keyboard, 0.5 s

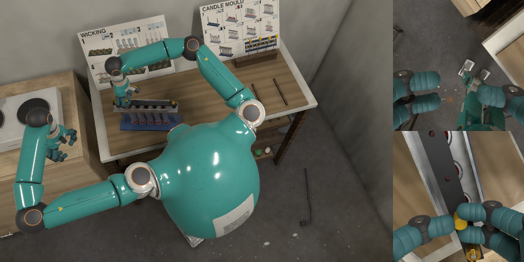R -322 1139 760, -1 100 -1, -28 -1 -96, 1, tips 0 -12 129, 12 7 131, -12 6 130. L -507 1069 497, 0 100 0, 46 0 89, 32, tips 0 25 129, 12 -24 131, -12 -24 131. Base. Camera 2193, -2 88 47, 100 2 0

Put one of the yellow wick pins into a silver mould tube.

R> f2 z22 thumb 0 -15 1 index 0 18 1 middle 0 19 2
